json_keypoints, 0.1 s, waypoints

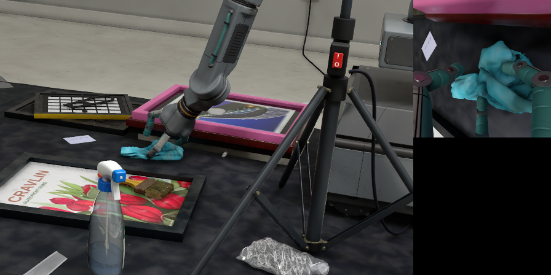R 702 35 32, 58 -27 -77, -70 32 -64, 63, tips 0 -37 146, 35 20 147, -35 20 147. Camera 208 1653 626, 21 -93 -32, -97 -24 8
{"arm": {"points": [632.4, 66.5, 124.5, 731.0, 21.3, 58.6, 673.3, 47.9, 5.8], "thumb": [0.0, -37.3, 146.5], "index": [35.0, 19.9, 146.7], "middle": [-35.0, 20.2, 146.7]}}

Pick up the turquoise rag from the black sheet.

{"arm": {"points": [629.7, 67.6, 122.5, 723.3, 25.7, 51.7, 676.2, 46.8, 8.8], "thumb": [0.0, -29.0, 146.4], "index": [28.1, 15.6, 146.7], "middle": [-27.4, 16.3, 146.8]}}
